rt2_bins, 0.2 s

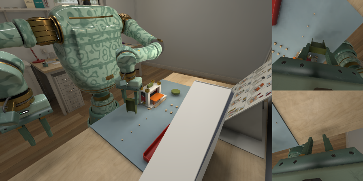R 368 -427 159, 0 0 -100, -9 -100 0, 34. L 396 -70 106, 1 1 -100, -94 -34 -1, 49. Base. Camera 777 -423 450, -61 63 -49, 74 67 -7

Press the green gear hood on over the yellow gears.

0 128 128 128 128 128 128 177 127 146 154 127 128 121 164 128 128 128
